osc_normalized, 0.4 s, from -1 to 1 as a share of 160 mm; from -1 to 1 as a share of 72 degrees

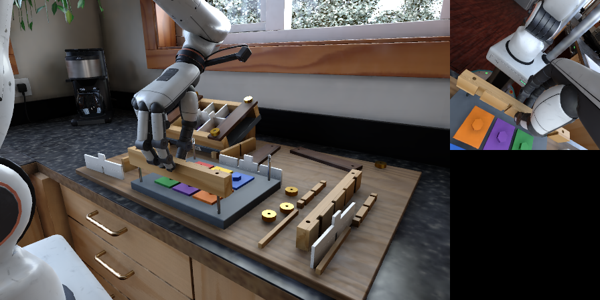R 394 98 120, -5 -1 -100, -99 -10 5, 16, tips 21 47 176, 33 84 178, 9 84 177, -14 60 79, -31 59 72. Base. Camera 76 -392 334, 65 68 -33, 72 -70 -3

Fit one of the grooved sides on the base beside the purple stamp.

[-0.007, -0.001, -0.155, 0.000, 0.000, 0.000, 0.99, 0.000, 0.000, 0.000, 0.000, 0.000, 0.000, 0.000, 0.000, 0.000, 0.000, 0.000, 0.000, 0.000, 0.000, 0.000, 0.000, 0.000, 0.000]
